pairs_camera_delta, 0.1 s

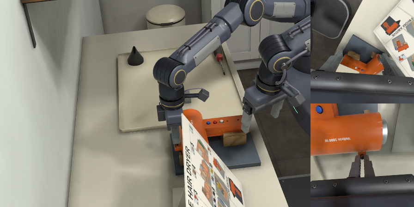R 60 99 1489, 10 81 58, 7 58 -81, 8. L 271 42 1335, -2 70 72, -84 37 -39, 90. Base. Camera 1810, -9 -81 -58

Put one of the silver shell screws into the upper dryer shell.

R: position x=+0 y=+2 z=+1 rotation rx=+0.0 ry=+0.3 rz=-0.4 grip=-2 | L: position x=+0 y=+0 z=+0
